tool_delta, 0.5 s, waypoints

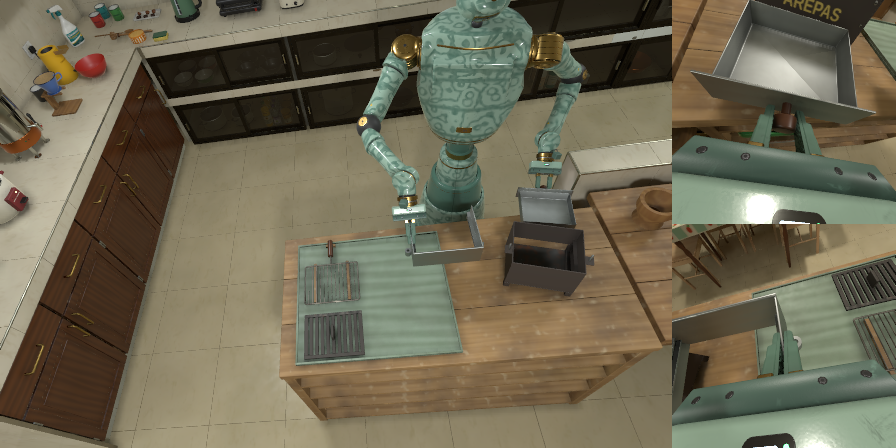R 90 1199 777, 2 67 -74, -100 1 -2, 3. L 639 1358 1059, -17 55 -82, -98 0 20, 27. Base. Camera 1443, -11 80 58, 99 14 0

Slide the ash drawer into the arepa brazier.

R501500499501500501497 L461511545499502501490 B500500500
